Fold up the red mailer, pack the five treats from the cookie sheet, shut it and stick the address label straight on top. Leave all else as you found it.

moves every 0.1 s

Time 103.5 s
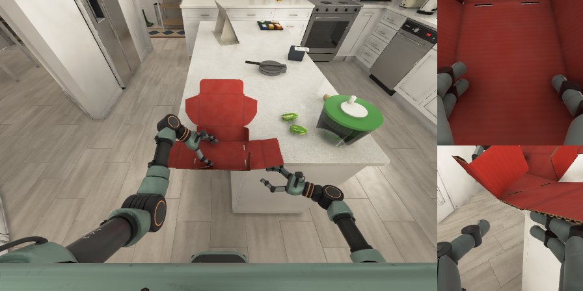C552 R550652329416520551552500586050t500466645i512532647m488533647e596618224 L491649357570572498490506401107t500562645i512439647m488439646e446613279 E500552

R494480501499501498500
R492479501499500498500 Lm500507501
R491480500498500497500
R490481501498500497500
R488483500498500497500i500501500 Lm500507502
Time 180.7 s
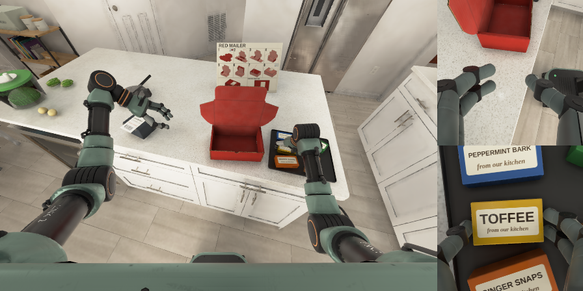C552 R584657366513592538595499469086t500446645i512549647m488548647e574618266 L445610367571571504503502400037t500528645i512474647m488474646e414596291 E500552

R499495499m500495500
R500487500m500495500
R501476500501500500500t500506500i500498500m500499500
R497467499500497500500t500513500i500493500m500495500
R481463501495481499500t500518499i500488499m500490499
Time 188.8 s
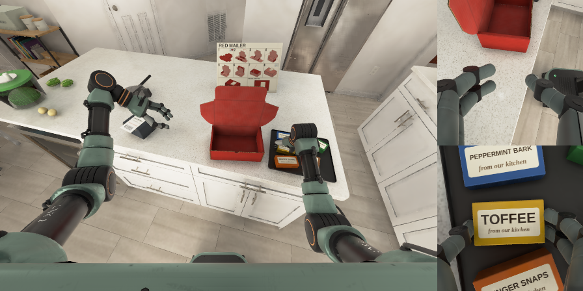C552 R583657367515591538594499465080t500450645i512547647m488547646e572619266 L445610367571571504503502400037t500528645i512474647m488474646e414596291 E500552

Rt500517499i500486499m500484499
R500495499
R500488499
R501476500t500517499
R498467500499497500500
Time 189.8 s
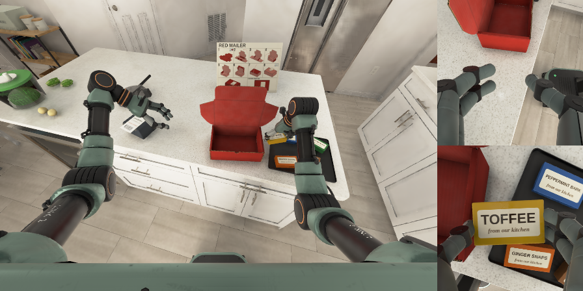C552 R563636368496596527597497525080t500450646i512547646m488546646e566612278 L445610367571571504503502400037t500528645i512474647m488474646e414596291 E500552

R449490503495460502500
R449493503497460503500
R449494503499460504500
R449495504501461505500
R447497504502460506500
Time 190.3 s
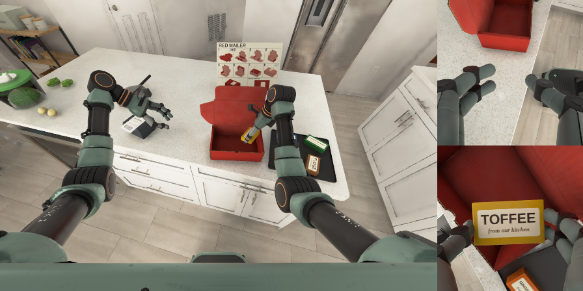C552 R534634371474596512553503585080t500450646i512547646m488546646e552605287 L445610367571571504503502400037t500528645i512474647m488474646e414596291 E500552

R449499504504461508500
R449500504505463509500
R449504503504473507500
R453506502503485504500
R471504500502493502500
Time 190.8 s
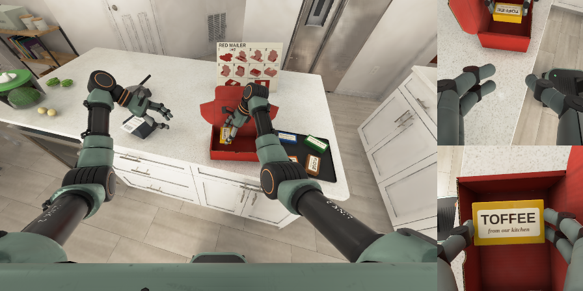C552 R506636373460592501505501600080t500450646i512547646m488546646e541596293 L445610367571571504503502400037t500528645i512474647m488474646e414596290 E500552

R491500499
hold
hold
hold
hold
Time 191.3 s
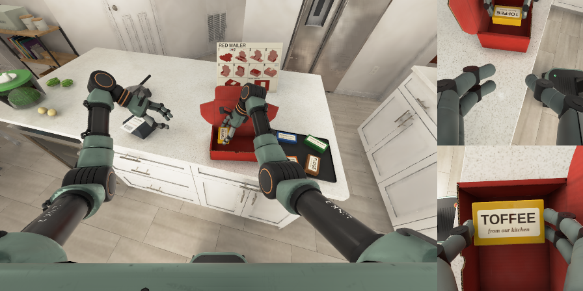C552 R506636373460592502505500600080t500450646i512547646m488546646e540595294 L445610367571571504503502400037t500528645i512474647m488474646e414596290 E500552

R501517499
R501535499
R502543498
R502540499
R502529498
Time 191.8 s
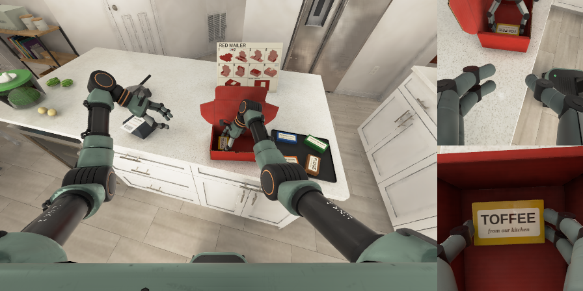C552 R506655373460592501505501600080t500450646i512547646m488546646e541596293 L445610367571571504503502400037t500528645i512474647m488474646e414596290 E500552

R501516498
R500506498
Ri500487500m500487500
hold
Rt500518499m500486500
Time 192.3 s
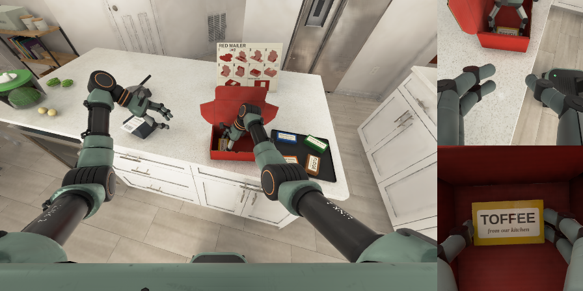C552 R506657374460592503505499600080t500449646i512546647m488546646e542596294 L445610367571571504503502400037t500528645i512474647m488474646e414596291 E500552

R501499499500500500500
hold
hold
hold
R501498498500500500500
hold
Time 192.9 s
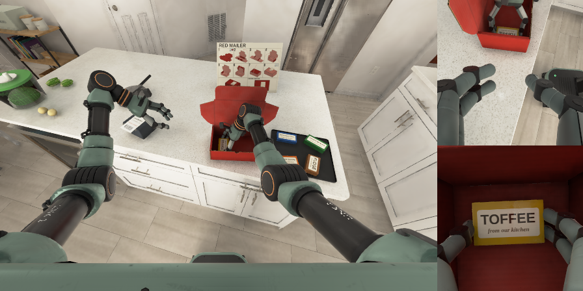C552 R506657374460592503505499600080t500449646i512546647m488546646e542597293 L445610367571571504503502400037t500528645i512474647m488474646e414596291 E500552

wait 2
Rt500517499
R500500498t500508500i500494500m500493500
R500501498499500501500t500499500i500501500m500501500
R500501497t500498500i500502500m500502500
Rt500498500i500503500m500503500
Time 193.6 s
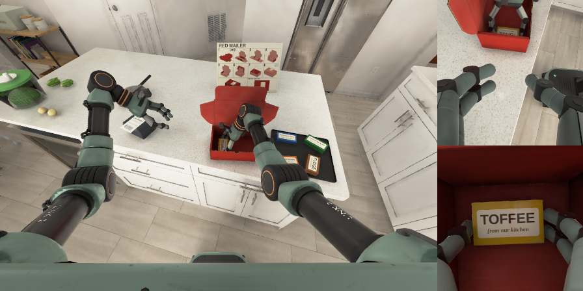C552 R506657374459591503505499600083t500447645i512548647m488547646e542597293 L445610367571571504503502400037t500528645i512474647m488474646e414596291 E500552

Rt500497500i500504500m500504500
Rt500496500i500505500m500507500
Rt500498500m500508500
Rt500501500m500508501
R501501498m500507501
Rt500501500m500506500
Rm500505500
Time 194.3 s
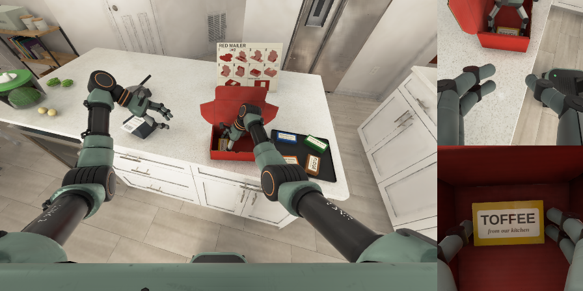C552 R506657374459591503505499600091t500446645i512553647m488554647e542597293 L445610367571571504503502400037t500528645i512474647m488474646e414596291 E500552

hold
R501491498
R501475498
R501462499m500499500
R501459498m500497500
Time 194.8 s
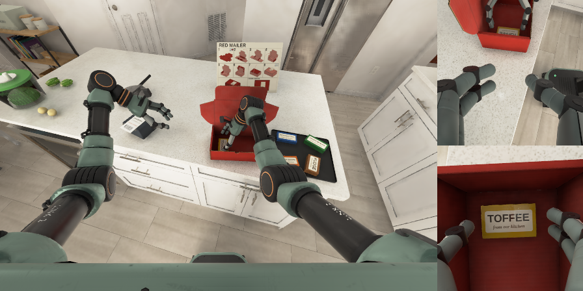C552 R506646373459591502505500600092t500445645i512553647m488557647e541597292 L445610367571571504503502400037t500528645i512474647m488474646e414596290 E500552

R515465494499500500500m500496500
R538475488499500499500
R555486484499503498500
R560492483498505498500
R561496482498507497500
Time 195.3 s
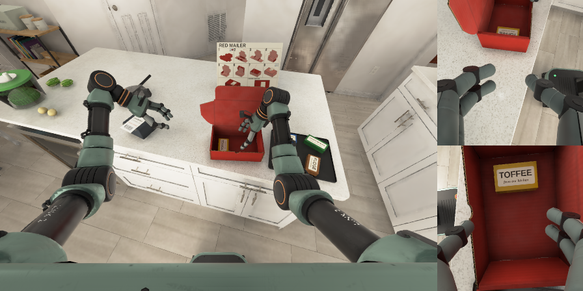C552 R530636367462593503511501599091t500445645i512553647m488553647e551603289 L445610367571571504503502400037t500528645i512474647m488474646e414596291 E500552

R560498482498507496500
R559499482498507496500
R559499483499507496500
R559500483499508496500
R560500482498508496500
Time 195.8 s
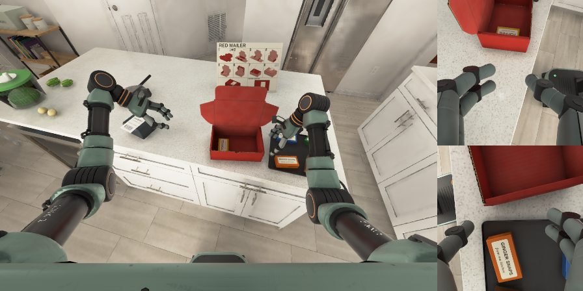C552 R562636357470595506525502597091t500445645i512553647m488553647e573609280 L445610367571571504503502400037t500528645i512474647m488474646e414596291 E500552

R559501482499507496500
R560502482499508496500
R559502482499508496500
R559503482499507496500
R558506483500508497500
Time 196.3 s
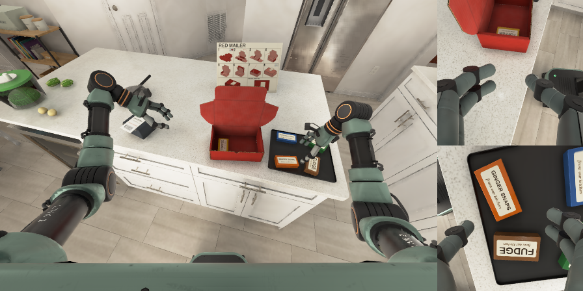C552 R594638348478597508539501592091t500445645i512553647m488553647e598606269 L445610367571571504503502400037t500528645i512474647m488474646e414596291 E500552

R558509483500508497500
R542507487500506497500
R517503494
R502500498
hold
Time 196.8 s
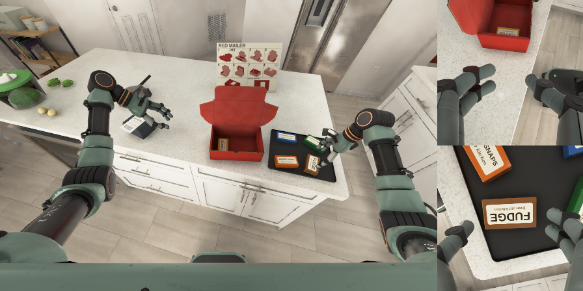C552 R609641344481598509545500589091t500445645i512553647m488553647e608601262 L445610367570571504503502400037t500528645i512474647m488474646e414596291 E500552

hold
hold
R501505498t500494500i500506500m500506500
R502511498t500489500i500511500m500511500
R501514498
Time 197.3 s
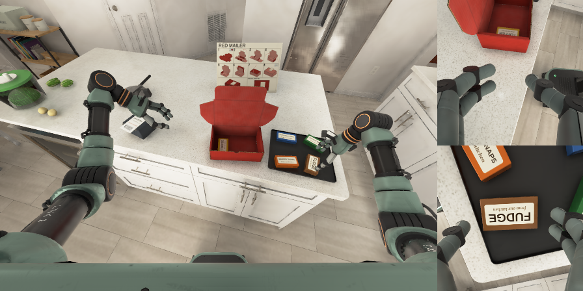C552 R609644344482598509545500589105t500438646i512560647m488561647e608602261 L445610367570571504503502400037t500528645i512474647m488474646e414596291 E500552

R501514498
R500515498
R500516498
R500517498
R500515499
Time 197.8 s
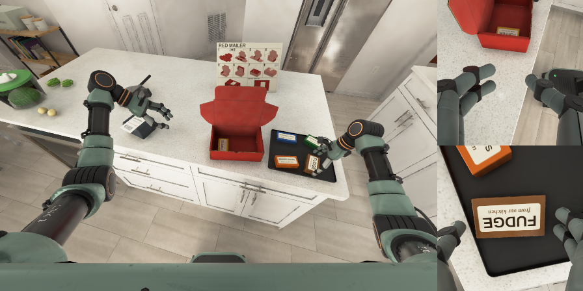C552 R610653344482598509545500589112t500434645i512564647m488564647e606604260 L445610367570571504503502400037t500528645i512474647m488474646e414596291 E500552

R499510499
hold
hold
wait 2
R500501499t500506500i500497500m500497500
R500503499t500507500i500496500m500496500
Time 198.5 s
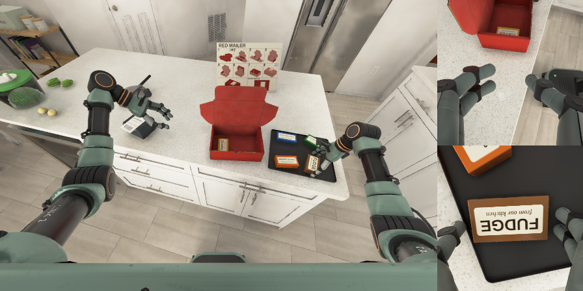C552 R610655344482598509545500589111t500435645i512563647m488564647e605605260 L445610367570571504503502400037t500528645i512474647m488474646e414596291 E500552

R499503499m500496500
R499503499i500496500m500496500
Ri500496500m500496500
Rt500501500i500496500m500496500
Rt500502500i500496500m500496500
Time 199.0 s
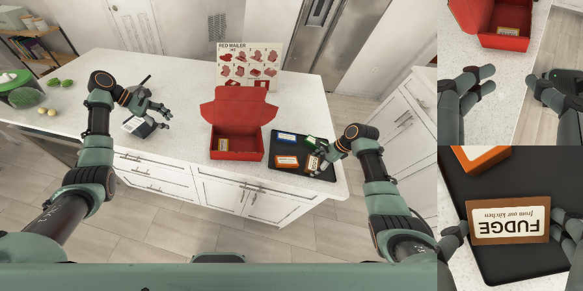C552 R610657344481598509545501589098t500441645i512556647m488556647e605605261 L445610367571571504503502400037t500528645i512474647m488474646e414596291 E500552

Rt500503500i500496500m500496500
R500500498t500504500i500496500m500496500
Rt500504500i500496500m500496500
Rt500505500i500495500m500495500
Rt500500501i500501500m500500499
Rt500506501i500496500m500496500
Rt500513501i500492500m500492500
Rt500518501i500487501m500488501
Rm500488501
Rt500519500i500486500m500486500
